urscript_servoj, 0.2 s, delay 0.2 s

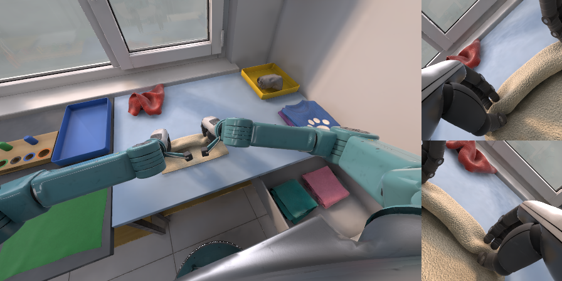R joints 56 41 -65 123 13 -78 69, 532 -135 735, 15 6 -99, 99 5 16, 16, tips 15 34 124, 21 65 125, 4 66 125. L joints 78 22 -90 111 17 -85 89, 534 18 734, 15 -6 -99, -99 5 -15, 18, tips 15 -32 124, 21 -67 125, 4 -64 125. Torso joints 163. Base. Head -20 54. Camera 203 -25 1204, 55 -20 -81, -34 -94 0
servoj([0.9763, 0.7228, -1.1257, 2.1410, 0.2274, -1.3614, 1.2009]) # right
rq_move(212) # right
set_thumb([0.015, 0.034, 0.124]) # right
set_index([0.021, 0.065, 0.125]) # right
set_middle([0.004, 0.066, 0.125]) # right
servoj([1.3597, 0.3854, -1.5672, 1.9438, 0.2902, -1.4860, 1.5575]) # left
rq_move(206) # left
set_thumb([0.015, -0.032, 0.124]) # left
set_index([0.021, -0.067, 0.125]) # left
set_middle([0.004, -0.064, 0.125]) # left
set_torso([0.163])
set_base([0.000, 0.000, 0.0000])
set_head([-0.3507, 0.9508])

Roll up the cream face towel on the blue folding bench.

servoj([1.1142, 0.6785, -1.0841, 2.0419, 0.5116, -1.4423, 1.1092]) # right
rq_move(210) # right
set_index([0.021, 0.066, 0.125]) # right
set_middle([0.004, 0.065, 0.125]) # right
servoj([1.4431, 0.3663, -1.4804, 1.8496, 0.5647, -1.4705, 1.4425]) # left
rq_move(204) # left
set_index([0.021, -0.068, 0.126]) # left
set_middle([0.004, -0.063, 0.126]) # left
